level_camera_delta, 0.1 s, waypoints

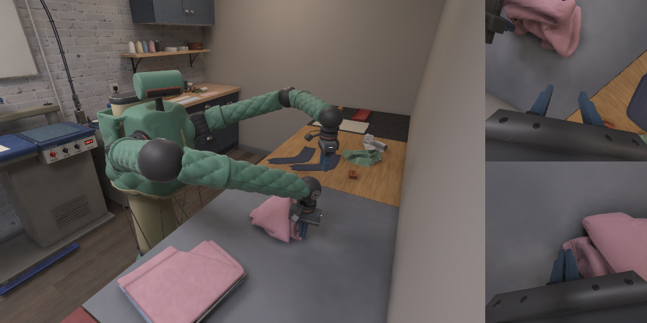R 231 690 753, 1 100 2, -92 0 40, 2. L 345 501 962, 0 100 0, 6 0 100, 49. Base. Camera 709, 0 45 89, 100 0 0

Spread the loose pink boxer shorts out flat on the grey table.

R500480490518501492499 L480530480500500500503 B500500500
